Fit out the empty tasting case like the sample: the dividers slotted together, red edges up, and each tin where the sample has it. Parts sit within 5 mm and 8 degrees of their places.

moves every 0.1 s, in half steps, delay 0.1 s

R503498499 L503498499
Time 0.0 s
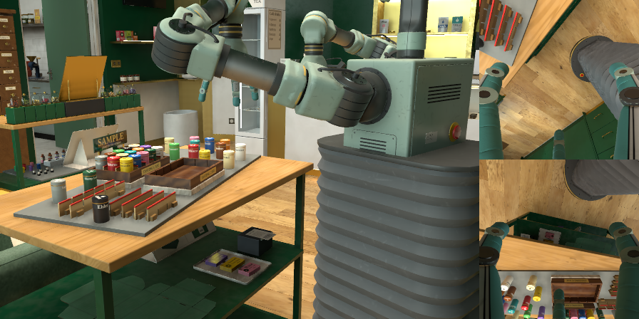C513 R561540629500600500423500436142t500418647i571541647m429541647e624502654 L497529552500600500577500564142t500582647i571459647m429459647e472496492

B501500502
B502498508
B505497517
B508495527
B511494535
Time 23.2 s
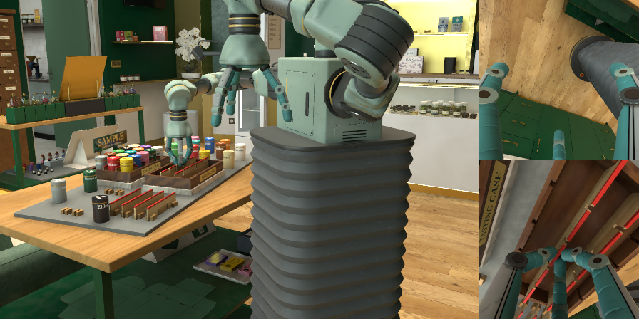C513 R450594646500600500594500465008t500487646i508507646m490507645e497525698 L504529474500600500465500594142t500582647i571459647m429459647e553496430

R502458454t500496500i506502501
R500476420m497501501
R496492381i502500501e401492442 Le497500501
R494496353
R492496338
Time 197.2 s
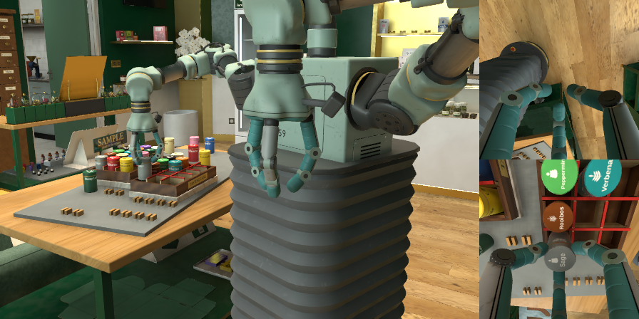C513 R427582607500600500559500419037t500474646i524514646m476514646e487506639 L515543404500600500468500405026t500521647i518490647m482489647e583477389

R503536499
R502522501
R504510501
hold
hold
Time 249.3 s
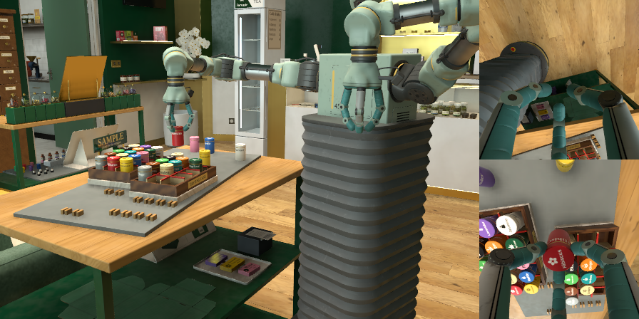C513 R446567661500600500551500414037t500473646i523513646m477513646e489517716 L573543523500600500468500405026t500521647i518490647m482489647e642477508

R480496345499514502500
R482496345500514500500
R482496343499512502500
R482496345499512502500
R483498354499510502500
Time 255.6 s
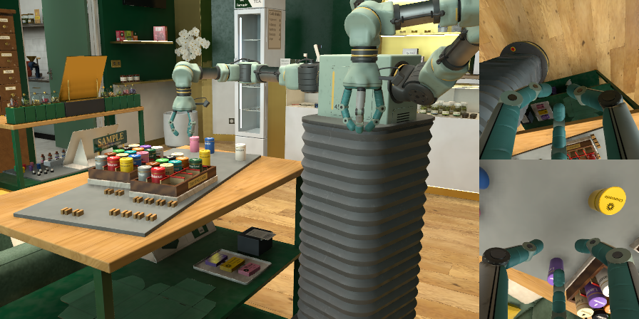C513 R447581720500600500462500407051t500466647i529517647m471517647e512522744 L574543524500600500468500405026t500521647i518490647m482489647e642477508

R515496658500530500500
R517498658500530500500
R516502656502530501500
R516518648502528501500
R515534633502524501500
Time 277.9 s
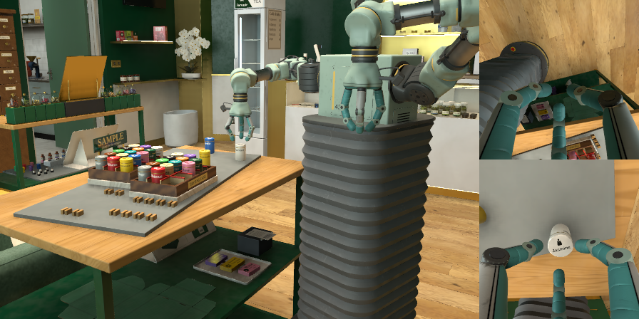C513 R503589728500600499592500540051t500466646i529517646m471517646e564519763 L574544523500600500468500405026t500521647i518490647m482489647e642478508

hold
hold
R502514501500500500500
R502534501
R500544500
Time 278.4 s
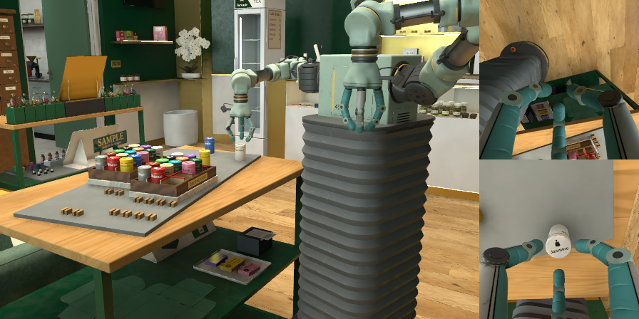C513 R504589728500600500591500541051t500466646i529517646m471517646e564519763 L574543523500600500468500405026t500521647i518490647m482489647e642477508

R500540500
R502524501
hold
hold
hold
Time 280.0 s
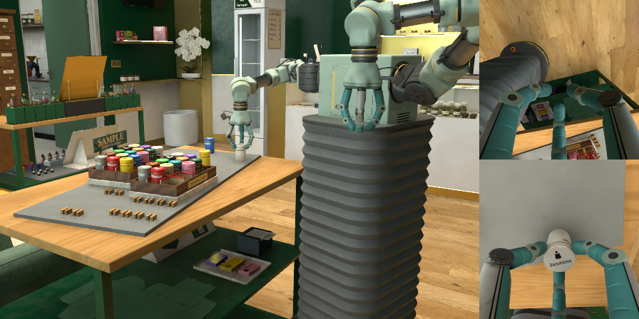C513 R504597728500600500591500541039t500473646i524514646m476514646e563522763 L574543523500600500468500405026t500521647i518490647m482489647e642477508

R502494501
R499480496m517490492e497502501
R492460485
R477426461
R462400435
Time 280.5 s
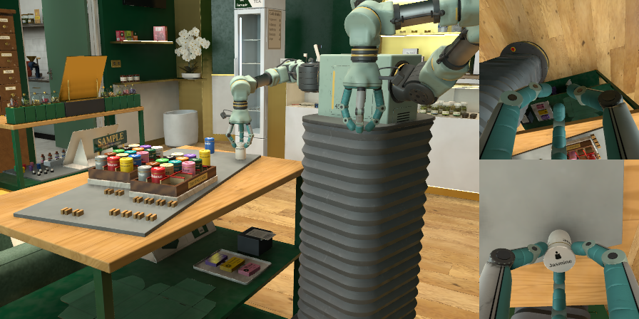C513 R503594727500600500591500540038t500474646i523514646m477514646e562522763 L574543524500600500468500405026t500521647i518490647m482489647e642477508

R449386408500502500500e400474485
R442388392e376484475
R437404375e353498462
R433422366500502500500
R434450358
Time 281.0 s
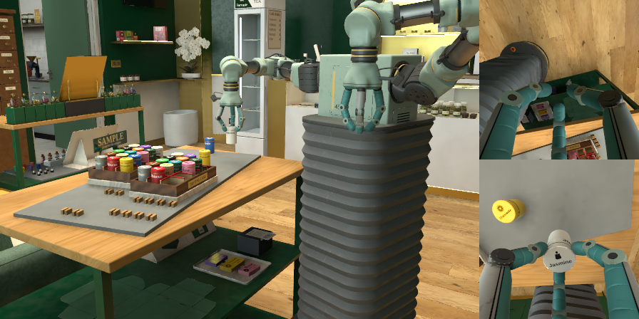C513 R493574709500600500592500540038t500474646i523514646m477514646e542517759 L574543523500600500468500405026t500521647i518490647m482489647e642477508

R437474352
R443490348500502500500
R446496345
R451498344
R455498343497502501500e376524369
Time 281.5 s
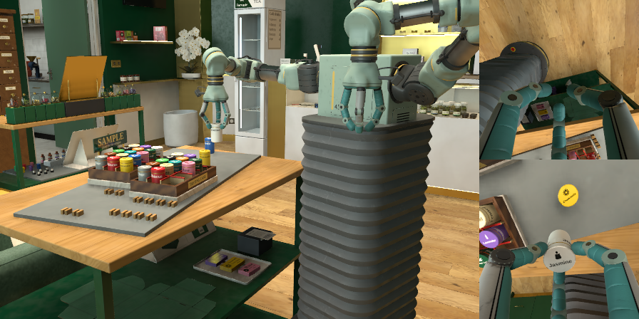C513 R479568678500600501592499538038t500474646i523514646m477514646e509521741 L573543523500600500468500405026t500521647i518490647m482489647e642477508

R463500350497504501500e395518368
R470502363
R479510395
R487518427
R495516463
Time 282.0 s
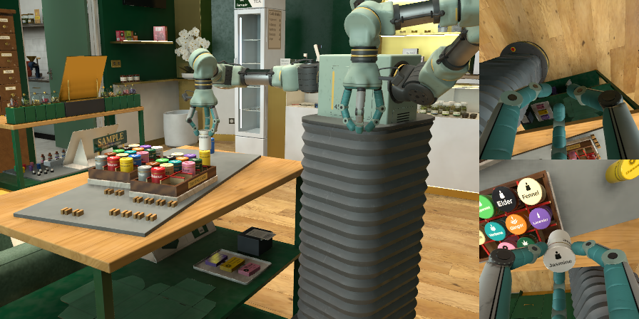C513 R471569648500600500593500537038t500474646i523514646m477514646e488525715 L574543523500600500468500405026t500521647i518490647m482489647e642477508

hold
hold
hold
hold
R502514501
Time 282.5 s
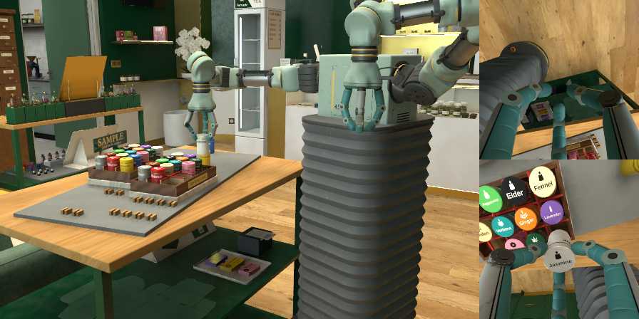C513 R470571643500600500593500537038t500474646i523514646m477514646e486526710 L574543524500600500468500405026t500521647i518490647m482489647e643477509

R500532500
R502546501
R501546503
R502542501
R502540501
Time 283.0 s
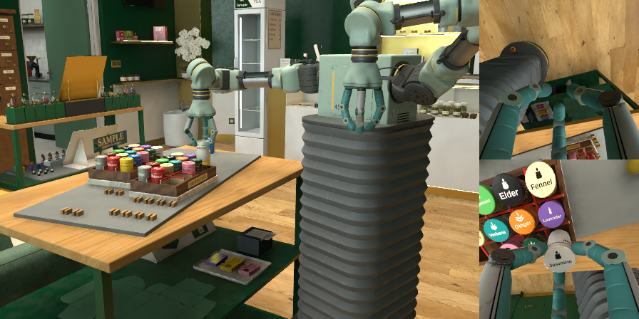C513 R470577643500600500593500537038t500474646i523514646m477514646e486529711 L574543523500600500468500405026t500521647i518490647m482489647e642477508

R502542501i482488491m517489492
R504546501
R502542501
R502534501
R502518501
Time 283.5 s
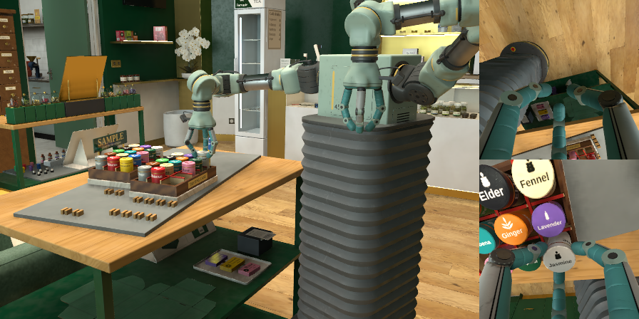C513 R470587643500600500593500537037t500474646i523514646m477513646e487533711 L574543523500600500468500405026t500521647i518490647m482489647e642477508

hold
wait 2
Rt500511496i487491494m513492495
Rt500504499i495497499m504497499
R502494501t500499500i501500500m499500500
R502490501t500498500i502501500m498501500
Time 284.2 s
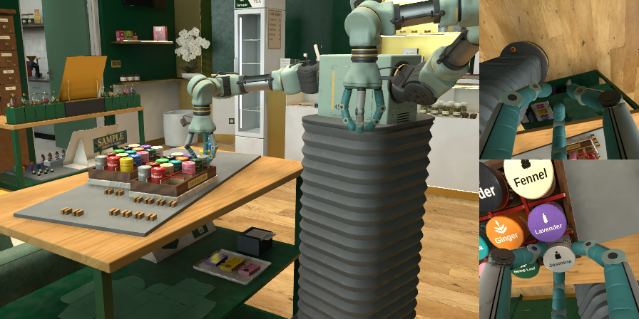C513 R470590643500600500593500537038t500473646i524514646m476514646e487534712 L574543523500600500468500405026t500521647i518490647m482489647e642477508

R502480501t500497500i503501500m498502500
R502468501t500496500i503502500m497502500
R503454505500502500500
R503448516500506500500i502501500
R504458541500516500500t500499500m498501500
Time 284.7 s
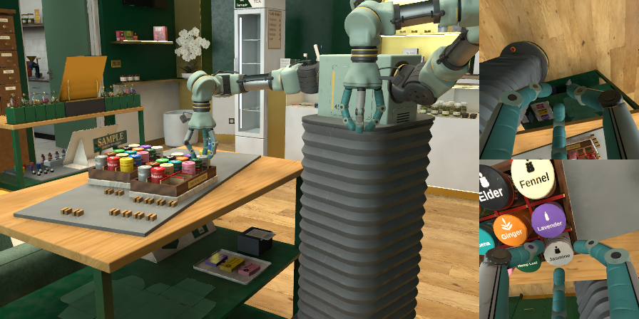C513 R470587643500600500593500537047t500468647i527516647m473516646e487532712 L574543523500600500468500405026t500521647i518490647m482489647e642477508

R502476572500528500500t500499500
R503492610500542500500
R502498639500554500500t500499500i501500500
R503498658500560500500
R503496663500564500500
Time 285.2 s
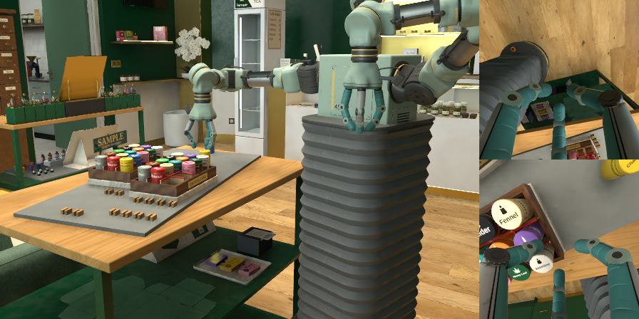C513 R470581659500600500599500516051t500466647i529517647m471517646e494528725 L574543523500600500468500405026t500521647i518490647m482489647e643477508

R503496664500564500500
R501496662502564501500
R501498662502564501500e599458571
R503496663502564501500
R503496663500564500500
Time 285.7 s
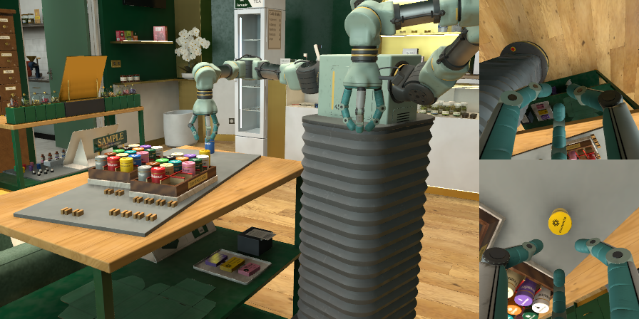C513 R469581693500600500595500470051t500466647i529517647m471517646e516517746 L574543524500600500468500405026t500521647i518490647m482489647e642477508

R503496664500564500500
R503498664500564500500
R503496663500564500500
R503498663502564501500e549492518
R504502661502562501500e534500513
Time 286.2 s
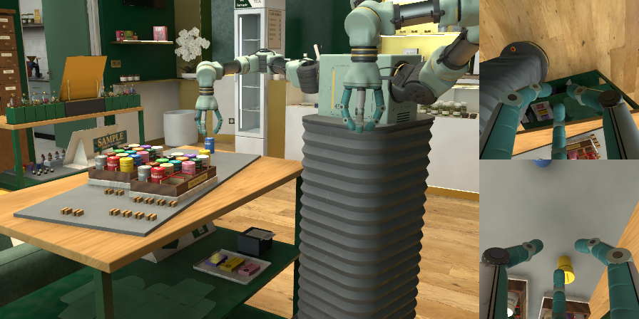C513 R469581724500600499575500433051t500466647i529517647m471517646e533511755 L574543524500600500468500405026t500521647i518490647m482489647e642477508

R503518652502558501500e520510509
R503532637500554500500e509518505
R502540606502542501500e497520501
R502536572502530501500e494522500
R503522539
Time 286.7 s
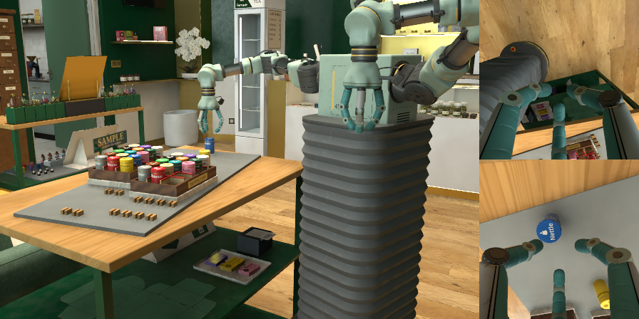C513 R469585758500600499537499407051t500466647i529517647m471517646e538513757 L574543524500600500468500405026t500521647i518490647m482489647e642477508

hold
R503500503
hold
hold
hold
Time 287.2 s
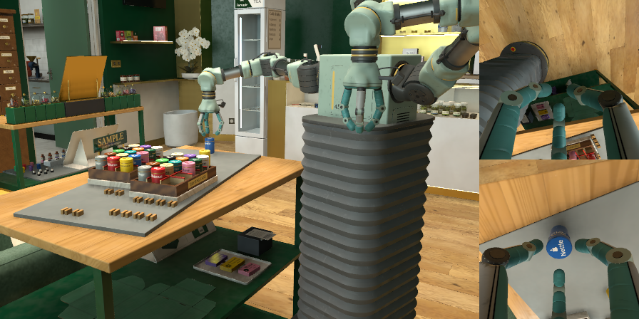C513 R469589763500600500531500405051t500466647i529517647m471517646e538515757 L574543523500600500468500405026t500521647i518490647m482489647e642477508

hold
R503514499
R503532499
R503542499
R502540501
R502524501500500500500
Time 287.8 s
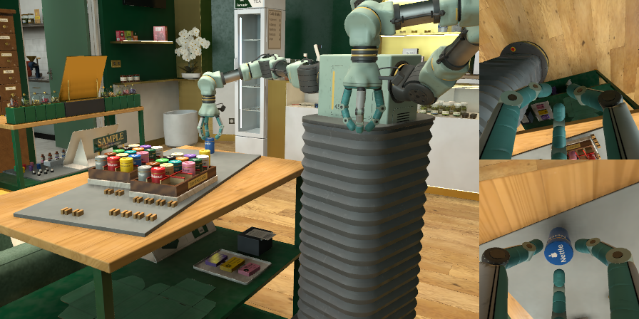C513 R469594763500600500531500405051t500466647i529517647m471517646e537516757 L574543523500600500468500405026t500521647i518490647m482489647e642477508

hold
R503500499
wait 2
Rt500505500i495498500m504498500
hold
Rt500505500i495498500m504498500
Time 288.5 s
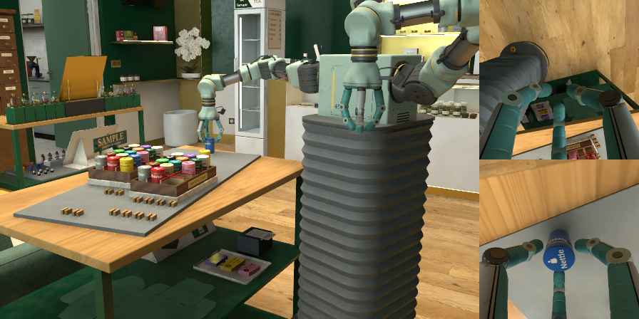C513 R469597763500600500531500405050t500467647i528516647m472517646e536518757 L574543523500600500468500405026t500521647i518490647m482489647e642477508

Rt500505500i496497500m504498500
Rt500505500i496497500m504498500
Rt500501500i498499500m501499500
Rt500506497i491495496m508495497
Rt500512495i484490492m515491493
Rt500516494i480488490m519489491
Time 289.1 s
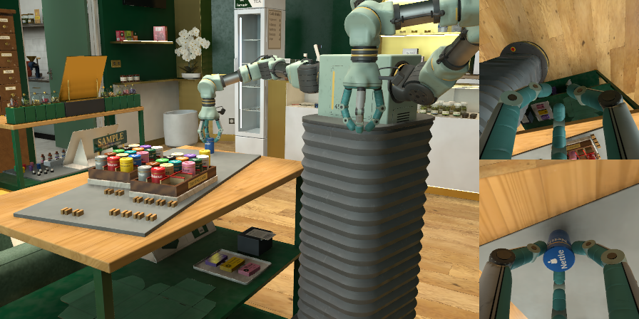C513 R469597763500600500531500405040t500472647i524514647m476514647e536518757 L574543523500600500468500405026t500521647i518490647m482489647e642477508

Rt500515494i482489491
R503488497
R502472494i482489491
R501444477
R498412453
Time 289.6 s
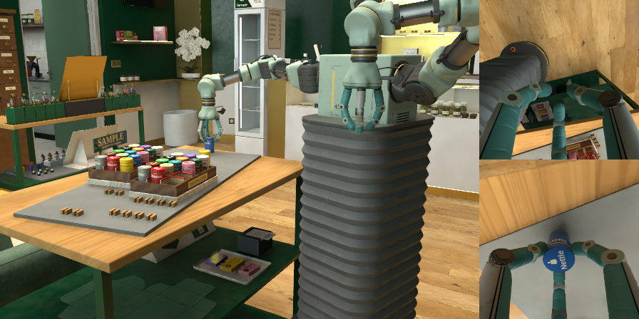C513 R469596763500600500531500405038t500473646i523514646m477514646e536517757 L574543524500600500468500405026t500521647i518490647m482489647e642477508

R496390421500498500500e505464497
R493384395e495466494
R490394373500496500500e480476490
R488410360
R487436349498496499500
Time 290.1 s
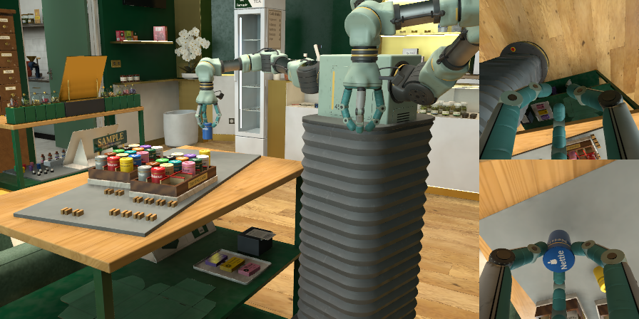C513 R467575747500600500532501405038t500473646i523514646m477514646e537510756 L574543523500600500468500405026t500521647i518490647m482489647e642477508

R488462345
R487482341498496499500
R488492339
R488496339500496500500
R488498339
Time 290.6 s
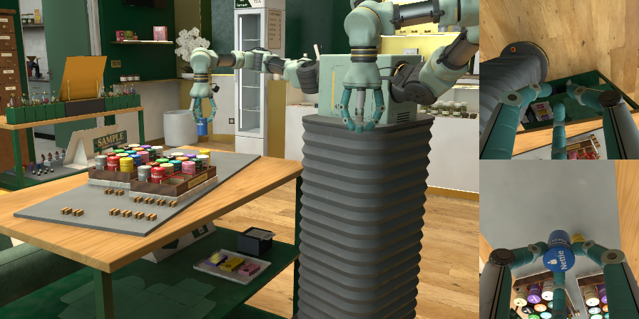C513 R464567718500600500534500406037t500473646i523514646m477514646e524511751 L573543523500600500468500405026t500521647i518490647m482489647e642477508

R488498339500496500500
R488498339
R486496338497496501500
R488496337497496501500e395558387
R488496337e401548374
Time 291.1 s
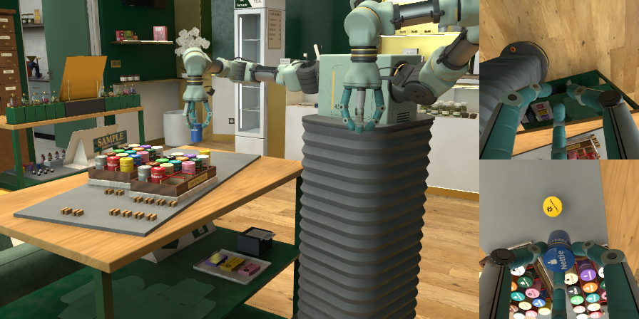C513 R461568680500600501536500407037t500473646i523514646m477514646e503523735 L573543523500600500468500405026t500521647i518490647m482489647e642477508

R488496337500496500500e409526369
R488496339500496500500e419508363
R488494339e430492363
R488494339499496502500e441482362
R488496339e450484354
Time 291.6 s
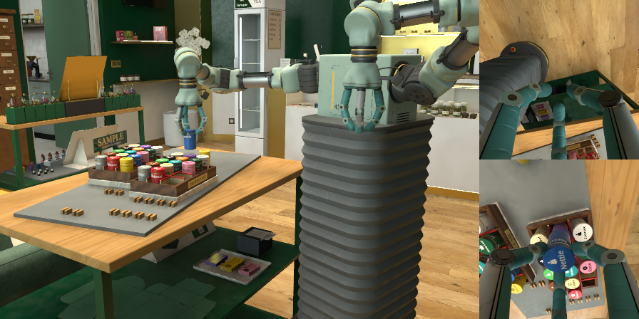C513 R458567646501600500539500408037t500473646i523514646m477514646e485528708 L573543523500600500468500405026t500521647i518490647m482489647e642477508

R488498345499496502500
R489500356
R491508382e482492383
R494516414497498501500
R497516449
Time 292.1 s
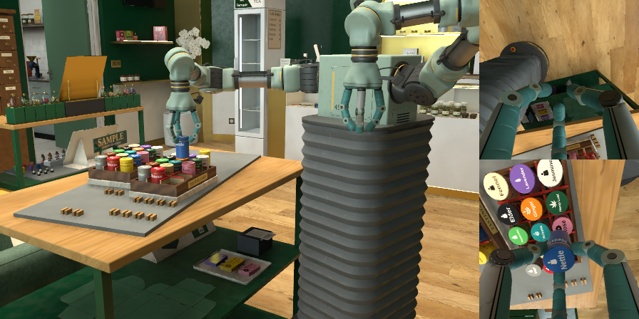C513 R456568614500600501541501409037t500473646i523514646m477514646e477526680 L574543523500600500468500405026t500521647i518490647m482489647e643477509

hold
R502504494
hold
hold
hold
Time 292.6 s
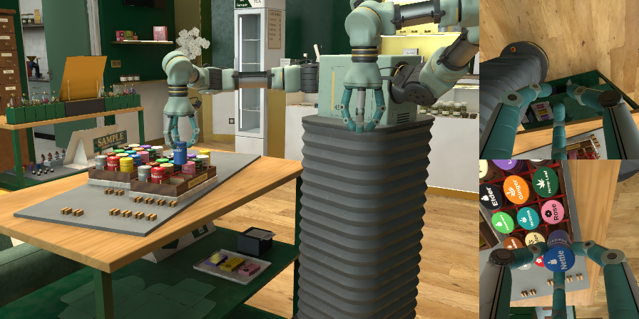C513 R455570608500600500541500409037t500473646i523514646m477514646e477526674 L574543523500600500468500405026t500521647i518490647m482489647e643477509

R502516501
R501532503
R501546503
R501546503
R501544503
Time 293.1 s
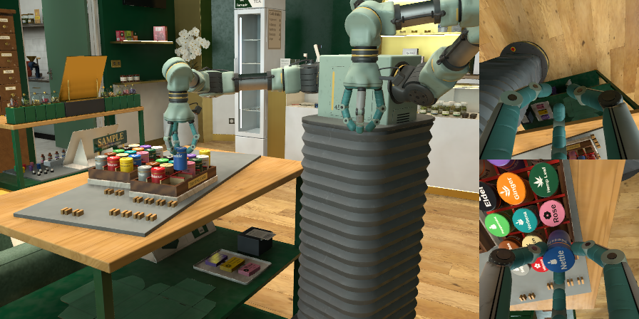C513 R455575608500600500541500409037t500473646i523514646m477514646e477529674 L574543523500600500468500405026t500521647i518490647m482489647e643477509

R503542503
R504542501
R504546501
R502542501
R502534501
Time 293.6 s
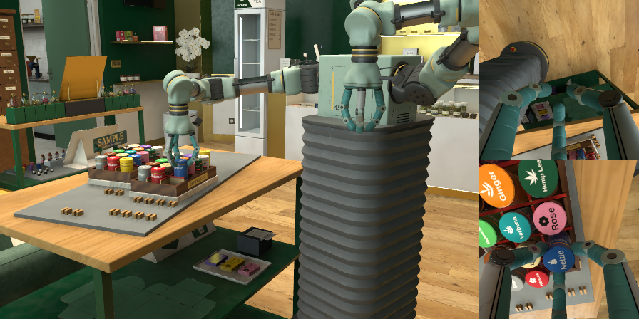C513 R455586608500600500541500409037t500473646i523514646m477514646e477535675 L574543523500600500468500405026t500521647i518490647m482489647e643477509

R502520501
hold
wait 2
R501496503t500511496i487491494m514491494
R501494503t500504499i495497499m505497499
Rt500499500i501500500m499500500
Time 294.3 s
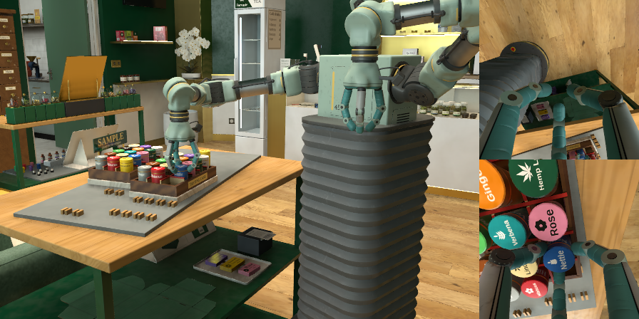C513 R455590608500600500541500409038t500473646i523514646m477514646e478538675 L574543523500600500468500405026t500521647i518490647m482489647e643477509

R502490501t500498500i502501500m498501500
R502480501t500497500i502502500m497502500
R504468501t500496500i503502500m497502500
R505454506t500496500i504502500m497502500
R505450518500498500500
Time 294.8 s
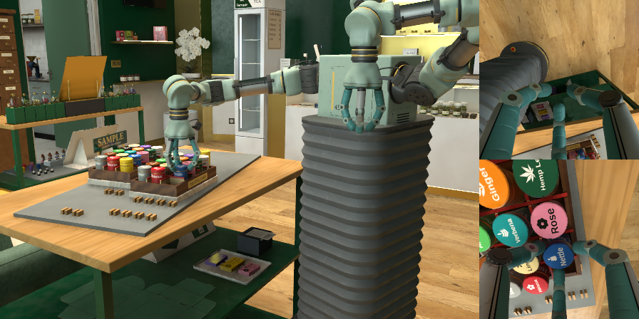C513 R455587608500600500541500409045t500469647i526516647m473516647e478536675 L574543523500600500468500405026t500521647i518490647m482489647e643477509

R509460545500496500500
R513476578500492500500m499500500
R520492611500488500500
R524496638501484498500
R525498653501484498500
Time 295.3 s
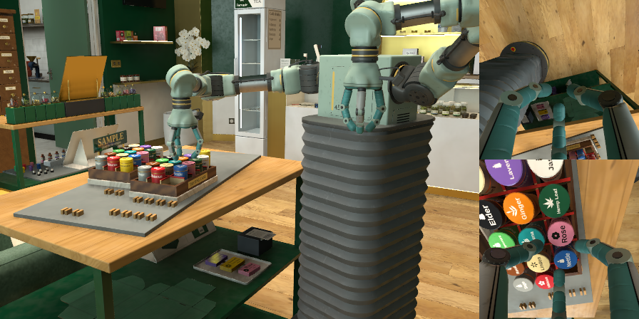C513 R457581618499600499545500411051t500466647i529517647m471517647e478532685 L574543523500600500468500405026t500521647i518490647m482489647e643477509

R526496657501482498500
R526498657500484500500
R526498657502482501500
R526498657502482501500
R528496658502482501500
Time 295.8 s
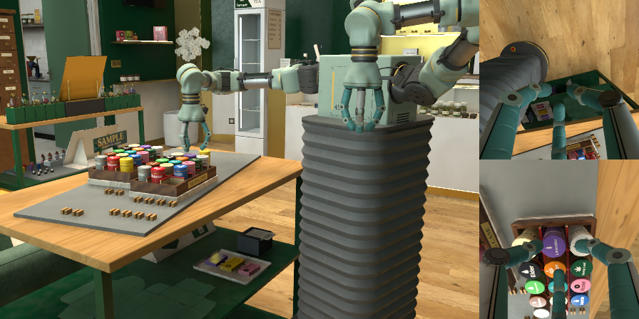C513 R461581647500600499554500416051t500466647i529517647m471517647e488530716 L574543524500600500468500405026t500521647i518490647m482489647e643477509

R528498658501484498500
R527502655501484498500
R526518644500484500500
R522534629500486500500
R519542598500488500500
